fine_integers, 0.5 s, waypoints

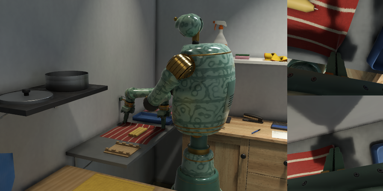R 570 -147 22, 26 -2 -97, 0 -100 2, 2. L 284 -151 21, 1 -1 -100, 0 -100 1, 2. Base. Camera -454 1641 652, 43 -88 -21, -90 -44 0
56980,-14716,2250,30919,70,4100,169,28361,-15052,2104,31288,-6,149,177,0,0,0

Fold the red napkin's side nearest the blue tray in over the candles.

56989,-14139,3142,30907,81,4102,12,28343,-14489,2996,31292,1,127,0,-2,7,3
